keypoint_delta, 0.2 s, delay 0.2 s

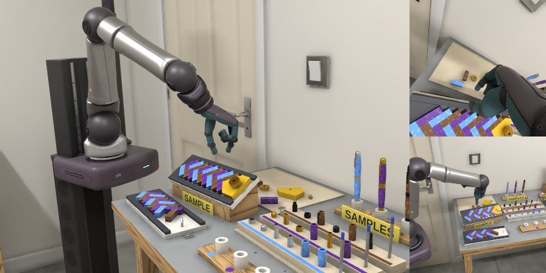R 34 294 1150, -3 100 7, 94 0 35, 13, tips 15 27 124, 15 67 126, 6 43 74, -10 40 66, -21 39 59. Base. Camera 1295, -1 22 98, 100 4 0

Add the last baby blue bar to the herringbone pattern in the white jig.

R537567559506500476507500493t500500500i500500500m500500499r500500500l500500500 B500500500
